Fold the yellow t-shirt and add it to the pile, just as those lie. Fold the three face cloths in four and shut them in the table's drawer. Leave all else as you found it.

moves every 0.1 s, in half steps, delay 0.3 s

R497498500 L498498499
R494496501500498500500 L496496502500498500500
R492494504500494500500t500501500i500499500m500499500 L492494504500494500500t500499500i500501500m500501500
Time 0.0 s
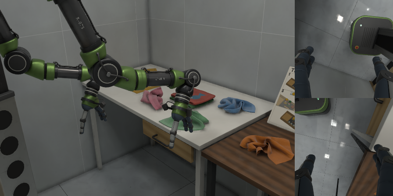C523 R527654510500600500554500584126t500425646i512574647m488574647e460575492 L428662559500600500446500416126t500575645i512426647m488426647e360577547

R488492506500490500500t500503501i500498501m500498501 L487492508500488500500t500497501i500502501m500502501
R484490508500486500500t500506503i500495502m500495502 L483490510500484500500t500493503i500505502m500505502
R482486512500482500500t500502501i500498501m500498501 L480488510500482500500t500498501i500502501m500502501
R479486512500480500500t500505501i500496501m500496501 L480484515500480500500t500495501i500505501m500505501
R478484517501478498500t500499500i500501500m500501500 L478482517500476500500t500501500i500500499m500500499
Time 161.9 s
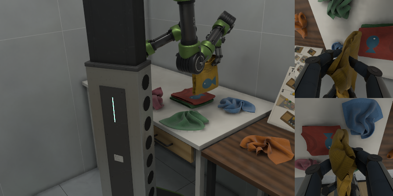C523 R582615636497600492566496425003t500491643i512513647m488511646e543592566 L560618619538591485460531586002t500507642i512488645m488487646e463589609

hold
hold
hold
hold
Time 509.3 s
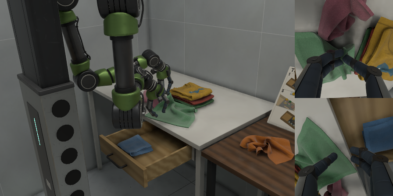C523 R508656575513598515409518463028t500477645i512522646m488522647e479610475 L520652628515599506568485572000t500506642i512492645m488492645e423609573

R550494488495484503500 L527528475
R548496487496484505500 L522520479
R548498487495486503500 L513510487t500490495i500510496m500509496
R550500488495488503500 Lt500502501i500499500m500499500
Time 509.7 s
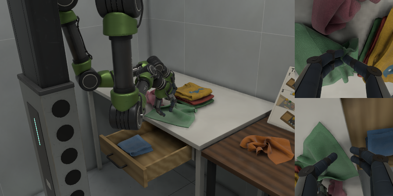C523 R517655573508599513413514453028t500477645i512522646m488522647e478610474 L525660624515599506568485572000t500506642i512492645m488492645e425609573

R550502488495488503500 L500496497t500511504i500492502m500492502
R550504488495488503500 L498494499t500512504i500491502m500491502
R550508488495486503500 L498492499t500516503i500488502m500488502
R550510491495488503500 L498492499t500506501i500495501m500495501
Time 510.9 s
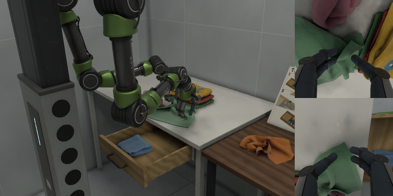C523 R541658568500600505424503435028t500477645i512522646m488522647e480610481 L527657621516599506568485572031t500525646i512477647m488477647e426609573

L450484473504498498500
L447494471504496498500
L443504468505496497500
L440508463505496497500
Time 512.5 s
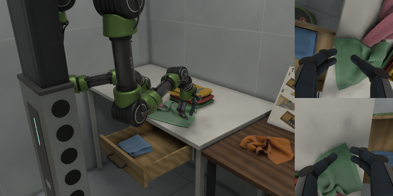C523 R541658568500600505424503435028t500477645i512522646m488522647e481610482 L494658602520597516563475574030t500524646i512477647m488477647e388607562

R492518507500494500500 L492520497503500500500
R492524507498492499500 L491528495504500498500
R492528507498490499500 L491532495506500499500
R492530507498490499500 L492534494504500498500
R493530505501490498500 L494534495504500498500
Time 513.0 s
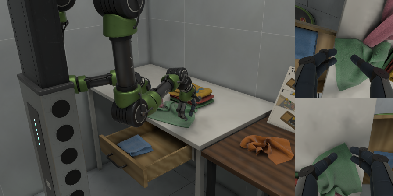C523 R540660569499600505426503433028t500477645i512522646m488522647e481610482 L494660602520597516563475574030t500524646i512477647m488477647e387607562

R495532503501490498500 L495534496504500498500
R496532502 L497532498
R497530500498496499500 L498530499
R498524499 L500526500
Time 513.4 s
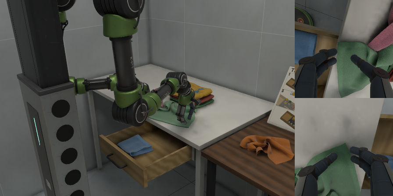C523 R539665570500600504430503429028t500477645i512522646m488522647e481610483 L493666601521596519562472573030t500524646i512477647m488477647e386607563

R498518499500498500500 L500520500t500497500i500504500m500504500
R498510496 L498510499t500494498i500505499m500504499
R495504493t500502500i500498500m500497500 Lt500497500i500503500m500503500
R493504492t500507498i500494498m500493498 L495500496t500496499i500503499m500503499
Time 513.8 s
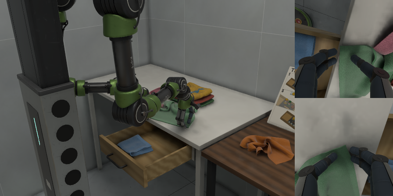C523 R539671571501600503432503426028t500477645i512522646m488522647e481610483 L492672601521596520562471573030t500524646i512477647m488477647e386607563

R493504492t500516494i500488496m500487496 Lt500488496i500509497m500509497
R493504492t500523490i500482493m500482493 Lt500479491i500516494m500516494
R495502493i500485495 L498500496t500479490i500517494m500517494
R494500495t500512496i500489497m500489497 L498498496t500488496i500511497m500513496
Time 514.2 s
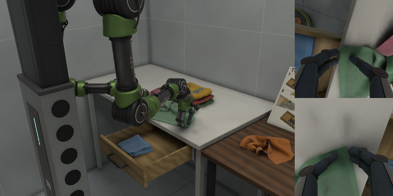C523 R539672570501600504433503426023t500479645i512520646m488520646e481610482 L492673601522596520562471573023t500521645i512481646m488480646e386607563

R494498495m500490497 Lt500498501i500505499m500509498
Rt500511496i500491497m500489497 L498496499t500501502i500503500m500505499
R497500495t500512495i500489496m500488496 L498498499t500504503i500501500m500502500
Rm500487495 L498498499t500505503i500500501m500501500
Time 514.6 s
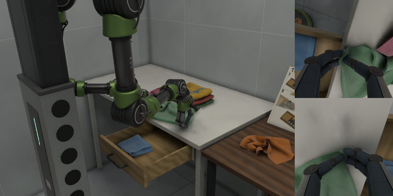C523 R538672569500600504433503426000t500493639i512508642m488509643e480610481 L492673601521596520562471573000t500505639i512490644m488488644e386607563

Rt500513494i500488496 L498498499
Ri500488495m500487494 L498498496i500501500
Rt500514493 Lt500500501m500502500
Ri500488495m500486494 Lt500499500i500502499m500502500
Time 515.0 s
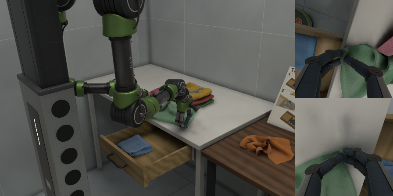C523 R537672569500600504433503426000t500493641i512508644m488509644e480610481 L492673600521596520562471573003t500508642i512489645m488488645e385606563

Lt500498499i500502499m500503499
Lt500497499i500503499m500503499
Lt500496499i500504499m500504499
Lt500496499m500504499
Rt500515493 Lt500495498i500504499m500505499
Ri500488494 Lt500494497i500505498m500506498
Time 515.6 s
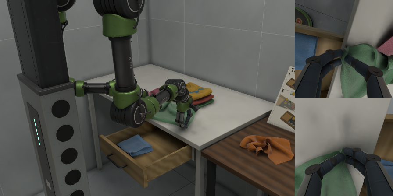C523 R537672569500600503433503426000t500493641i512507644m488508645e480610481 L491673600521596520562471573003t500509643i512490645m488490645e385606563

Lt500493497
Ri500487494 Lt500492497i500507498m500507498
R498498499 Lm500508497
R500492500501502498500 L502494501500496500500t500491496i500508497
R501482498504504498500 L503486502497494500500t500490495i500509496m500510496
R503470500507504495500m500485493 L506476505495490503500t500489495
R506460499509506495500 L511468506492488504500t500489495i500510496m500512495
R506450499511508493500 L511462506491484505500m500510496
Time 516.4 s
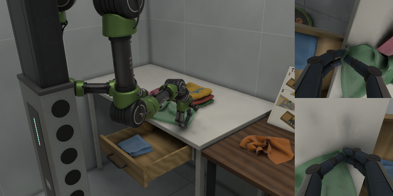C523 R537672569501600504432503426000t500494642i512507644m488509645e480610481 L491672600521596520562471573000t500508643i512492645m488490646e385606563

R507442498512508494500 L513452505488482506500t500494498i500505498m500506498
R507436495509510495500 L515444507487480507500m500505498
R506430492507512498500t500515492 L517438508487480507500m500506498
R507426491503514500500 L519432508489488507500i500506498
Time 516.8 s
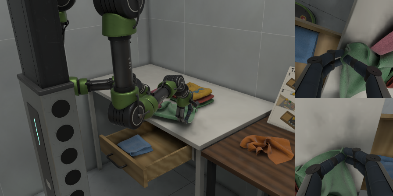C523 R538664569504599510430510430000t500494642i512507644m488509645e478610478 L493666601517597516556477580000t500507643i512492645m488492645e388607563

R508424486500514503500 L523428506492498504500
R511424483500514503500 L528426504496506502500
R512426481499514504500 L530424501496508502500m500507497
R513426480498514503500 L531420499496508502500
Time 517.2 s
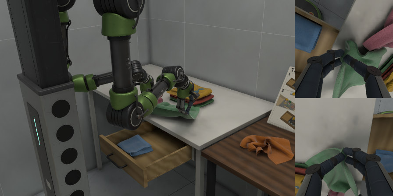C523 R540652568507599513425513436000t500494642i512507644m488509645e477610477 L497655603512599510548485586000t500507643i512492645m488491646e396609564

R515426481498514503500 L530420498494508501500
R512426481498512503500 L525420494496508499500
R510426485499510504500 L520420490497508500500
R506426482498510503500 L515420487496508502500
